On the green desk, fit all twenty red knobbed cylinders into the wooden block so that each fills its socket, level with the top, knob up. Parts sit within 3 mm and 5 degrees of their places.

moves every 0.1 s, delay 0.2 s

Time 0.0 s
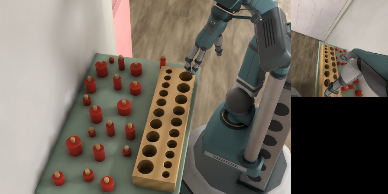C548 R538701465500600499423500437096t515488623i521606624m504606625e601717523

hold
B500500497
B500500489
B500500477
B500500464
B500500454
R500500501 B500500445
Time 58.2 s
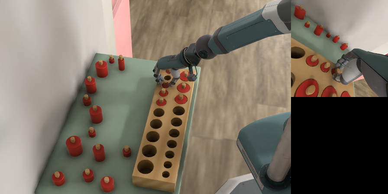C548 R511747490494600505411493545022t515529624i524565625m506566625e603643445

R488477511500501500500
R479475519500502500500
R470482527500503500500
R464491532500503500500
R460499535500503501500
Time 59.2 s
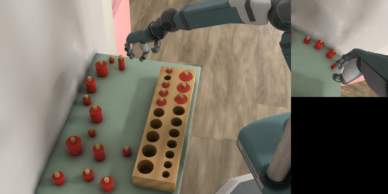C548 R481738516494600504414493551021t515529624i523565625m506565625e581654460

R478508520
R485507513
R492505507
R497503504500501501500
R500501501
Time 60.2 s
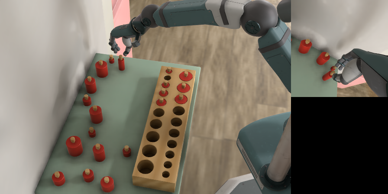C548 R470744526493600504416492553020t515529624i523564625m506564625e570664468

R500511500t500503500i500496500m500496500
R500505500i500496500m500496500
R500501500t500502501i500496500m500496500
Rt500502501i500495500m500496500
Rt500503500i500495500m500496500
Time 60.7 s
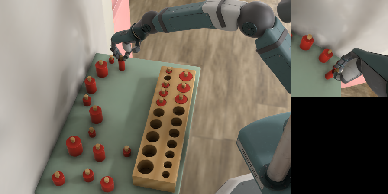C548 R470749526494600504416493553010t515533624i523558625m506558625e569665468

Rt500499500i500495500m500495500
R501499500t501505499i500499499m500499499
R503493498t501510497i499498498m500498498
R506486496t502517495i499497498m500497497
R515480491t501514495i499495498m500495497
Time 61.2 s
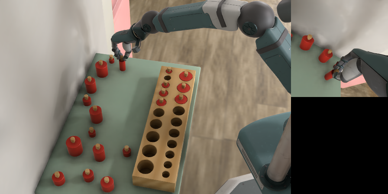C548 R471748526494600504416493553007t515533625i524555625m506555625e570664468

R524479485i499493498
R532478480501499500500t501511496m499493497
R537480477
R541482475500500500500
R542484474
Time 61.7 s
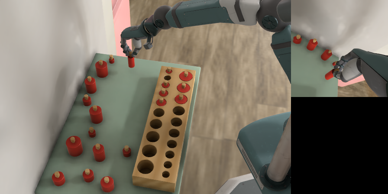C548 R482738519493600505415491553005t515536624i524555625m507556625e579656462

R542486473
R541488474
R538492476
R534496479
R525501485
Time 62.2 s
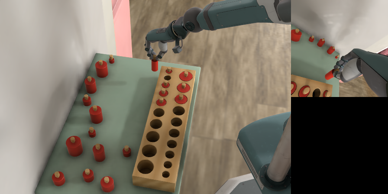C548 R504731505492600505416491553005t515535624i524555625m506555625e600644449

R516505490
R507505495
R502503498
R500502500
hold
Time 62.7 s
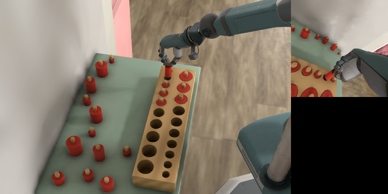C548 R513732499493600505415491553005t515535624i524555625m506555625e610642443

hold
hold
R500503501499501501500
R499507502499502501500
R499511501499502501500
R500513500
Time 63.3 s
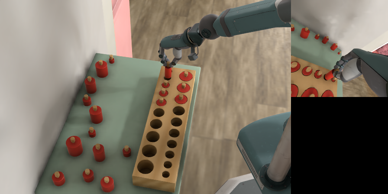C548 R513733499492600504416491554005t515535624i524555625m506555625e609642443

R500516500
R500519501t500512497m500495498
R500520500
R500518500
R500513500
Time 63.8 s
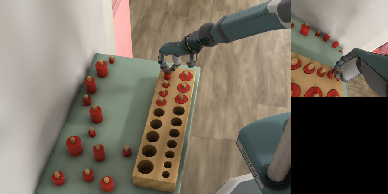C548 R513741499492600503417491555005t515535624i524555625m506555625e606642445

R500509500t501509497i498495498m500496498
R500505500t500503499i499498499m500498499
R500503500t500499500i500501500m500501500
Rt500497500i501503500m500503500
Rt500495500i500505500m500505500
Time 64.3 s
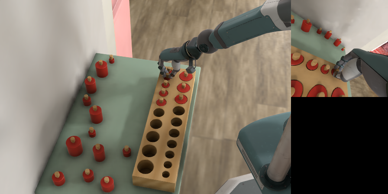C548 R513747499491600503417491555007t515534624i524556625m507556625e602643448

Rt500492500i500509500m500509500
Rt501496500i499509500
Ri500505500m500505500
R500498500i500501500m500501500
R499491501t500501500
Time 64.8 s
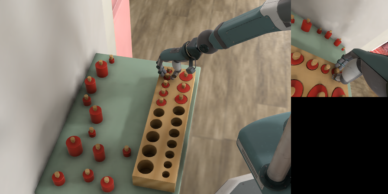C548 R513747499492600503417491555023t515528624i524566625m507565625e602643448

R496484503
R486483510
R474487517
R465496524
R460503527
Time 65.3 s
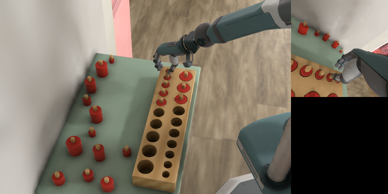C548 R507741503492600503417491555021t515529624i524565625m507565625e600644449

R458507529500500500500
R457508529
R457509530501500500500
R458509530
R458508530
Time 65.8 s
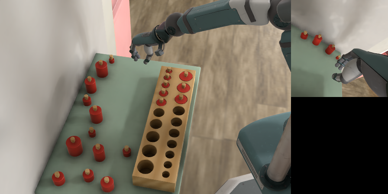C548 R487743517493600503417492555021t515529624i524565625m507565625e585651459

R458508529
R461508526501499500500
R467508523
R476508517
R485508511
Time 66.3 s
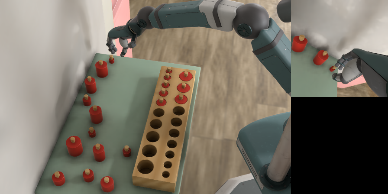C548 R464748533494600504416493554021t515529624i524565625m507565625e564672472

R493506505
R498504502
hold
hold
hold
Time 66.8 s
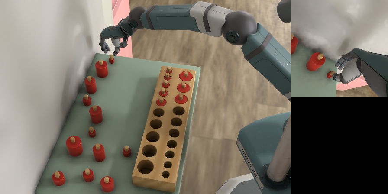C548 R460751536494600504416492554021t515529624i524565625m507565625e561677475

R501508500t500505500i500495500m500495500
R501516501
R500516501t500505500i500495500m500495500
R500511500t500505500i500495500m500495500
R500505500t500504500i500495500m500495500
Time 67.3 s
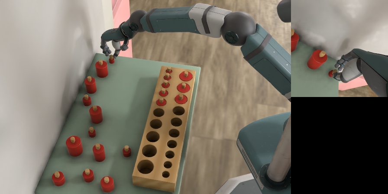C548 R460756536494600504416492554012t515533624i524560625m507561625e560679475

Rt500505500i500495500m500495500
Rt500501500i499499500m500499500
Rt500506498i499498499m499498499
Rt501511496i498496498m499496497
R500500499t501514495i499494498m499494497
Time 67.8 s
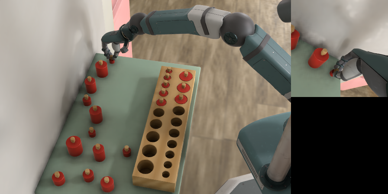C548 R460757536493600504416492554007t515535625i524557626m507557626e560679476

R501493497
R503485493i499493498m500494498
R507480483500498500500m500493497
R510479472500497500500
R514481461500496500500
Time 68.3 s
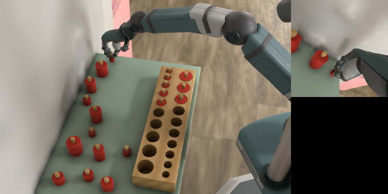C548 R461754534493600504416492554005t515537624i524557626m506557625e561677474

R517485454500495500500
R518489451500494500500
R517491450500494500500
R517493450499494499500
R517495449499493499500
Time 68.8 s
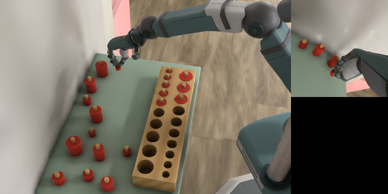C548 R470745509492600504411491545005t515537624i524557626m506557625e573659461

R517496449500493499500
R517495449500493500500
R517495449499492500500
R517496448499492499500
R518496448499491499500
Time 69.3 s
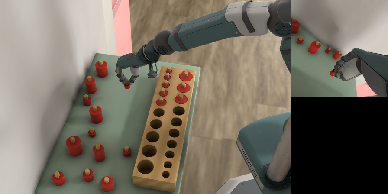C548 R479742483491600503406491533005t515537624i524557626m506557625e584649449

R518495449500491500500
R517495449500491500500
R517496448499490500500
R517496447499490499500
R517495448499490499500
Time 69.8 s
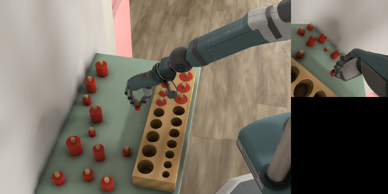C548 R488740456491600502402491517005t515537624i524557626m506557625e596644441

R517495448500489500500
R518496447500488500500
R518496447499488500500
R517497447499488500500
R517498447499488499500
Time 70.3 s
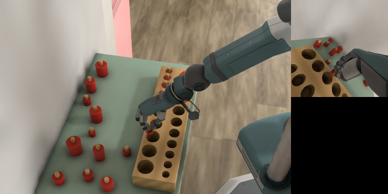C548 R498738430491600500400491496005t515537624i524557626m506557625e606642436

R517499448499488499500
R516502452499489500500
R514504459499490500500
R509507470500493500500
R505508482500496500500
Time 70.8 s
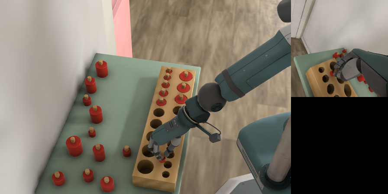C548 R506738405491600498403491476005t515537624i524557626m506557625e610641434

R503506490
hold
R500500498500500500500
hold
hold
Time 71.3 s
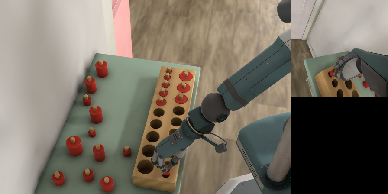C548 R507741401491600498404491472005t515537624i524557626m506557625e609642434

hold
hold
R500503500499501501500
R500506500498502501500
R500509501t500512496i498493497m500494497
R500511501
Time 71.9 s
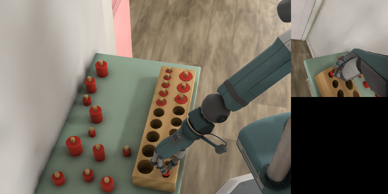C548 R507742400491599496404490474005t515537624i524557626m506557625e608642433

R501511500
R501508500t500509497i499495498m499495498
R500505500t500503499i500498499m500498499
Rt500499500i500501500m500501500
R500501500t500497500i500503500m500503500
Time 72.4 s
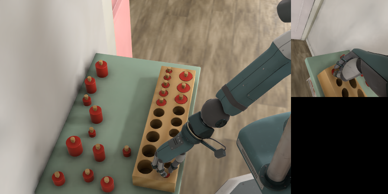C548 R507747400491599496404490474005t515536624i524556625m506557625e605642433

Rt500495500i500505500m500505500
Rt500493500i500508500m500508500
Ri500508500m500508500
Rt500497500m500505500
Ri500501500m500501500
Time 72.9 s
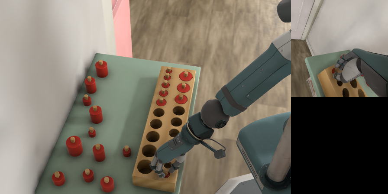C548 R507747400491599496404490474018t515530624i524563625m506563625e605642432

R500498500i500499500m500499500
R498491500i500498500m500498500
R493484500
R481481499500501500500
R468484498
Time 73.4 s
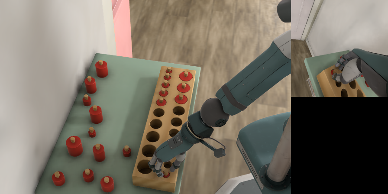C548 R506743400490599496404490474021t515529624i524565625m506565625e606642433

R456493498501502499500
R450501498
R448508497501502500500
R449511498
R453512499500501500500
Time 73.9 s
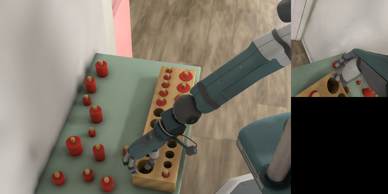C548 R483741399492600498403492477021t515529624i524565625m506565625e589647429

R459512499500501500500
R471510499
R481509499500500501500
R490506500
R496504500
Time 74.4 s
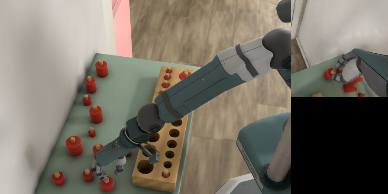C548 R464747399493600498403493478021t515529624i524565625m506565625e572656426

hold
hold
R500508501t500505500i500496500m500495500
R500516501
R500516500i500495500m500495500
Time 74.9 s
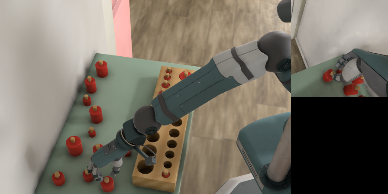C548 R463749399492600498403492478020t515529624i524564625m506564625e571657426

R500511500t500504500i500495500m500495500
Rt500504500i500495500m500495500
Rt500504500i500495500m500495500
Rt500499500i500495500m500501500
R501501500t500501500i500498500m500499500
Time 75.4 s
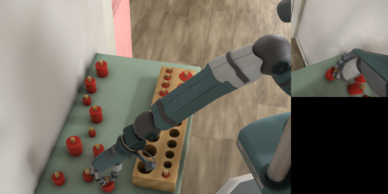C548 R463754399492600499403492479007t515535625i524557626m507557626e569659426

Rt501507498i499498499m500496498
R501499500t501512496i499497498m500494497
R501493501t502514496i498495498m499493497
R502484503500501500500t501510497i499496498m499495498
R508475509500502500500
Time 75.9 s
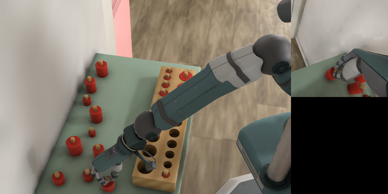C548 R464753399492600499403492479005t515536624i524556625m507557625e570658426

R515470516500502500500
R523471525500504500500
R530476532500505500500
R533482537500506500500
R534487539500506500500t500511496i499495498m500494497
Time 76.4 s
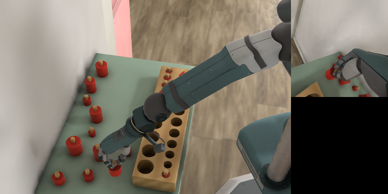C548 R473739409492600498402492484005t515536624i524556625m506557625e583649431

R535491539500507499500t500512496i499494498m500493497
R536493540500507499500
R536495541500508500500
R535496541500508500500
R535497541501509499500
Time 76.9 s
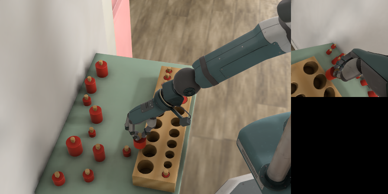C548 R492734429491600499400491497005t515536624i524556625m506557625e603642436

R536498542501510499500
R536499542500511499500
R536499541500511500500
R533502538501510500500
R528505534501509499500
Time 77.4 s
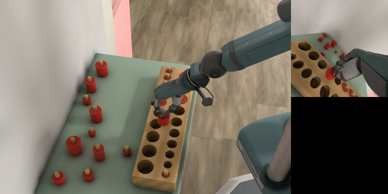C548 R511733449491600501402491516005t515536624i524556625m506557625e621641436

R520507526500507499500
R513507517500505499500
R507506510
R503504505501501500500
Rt500510497i498495499
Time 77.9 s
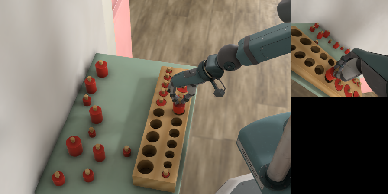C548 R521736460492600502404491527005t515536624i524556625m506557625e627641435

Rt500508498i499496499m500495498
R500500501
Rt500509497
hold
R499503500501498499500
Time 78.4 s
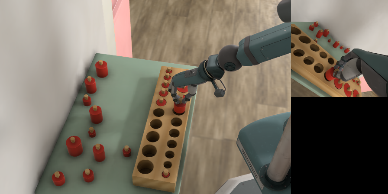C548 R521737460491600502404491527005t515536625i524555625m507557625e627641435

R498507500503497499500
R498510500502497499500
R500512500
R501515500500500500500
R500515500
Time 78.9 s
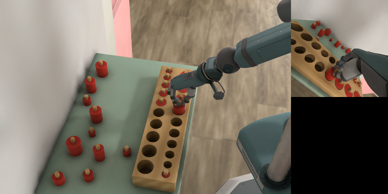C548 R521741460493600505403492523005t515536624i524555625m507557626e623641436

R500513500
R500509500t500507498i499498499m499496498
R500505500t500502500i500499500m500499500
R500503500t500499500i500501500m500501500
Rt500497500i500503500m500503500
